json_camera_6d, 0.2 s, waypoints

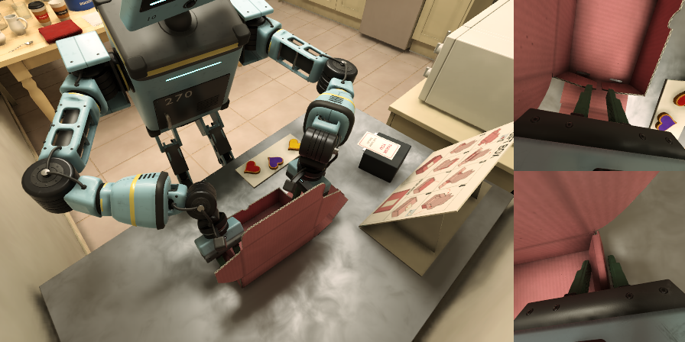R -53 247 737, 35 87 34, -81 47 -35, 32. L 119 88 804, -9 70 71, -56 -62 54, 27. Base. Camera 1555, -3 -64 -77
{"right": {"position": [-0.053, 0.247, 0.737], "rotation": [0.467, 0.152, -0.871, -0.811, 0.467, -0.353], "gripper": 0.032}, "left": {"position": [0.119, 0.088, 0.804], "rotation": [-0.820, 0.352, -0.450, -0.565, -0.620, 0.545], "gripper": 0.027}, "base": [0.000, 0.000, 0.000]}

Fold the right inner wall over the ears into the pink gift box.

{"right": {"position": [-0.055, 0.251, 0.736], "rotation": [0.475, 0.157, -0.866, -0.811, 0.460, -0.361], "gripper": 0.028}, "left": {"position": [0.119, 0.091, 0.809], "rotation": [-0.821, 0.357, -0.446, -0.564, -0.623, 0.541], "gripper": 0.027}, "base": [0.000, 0.000, 0.000]}
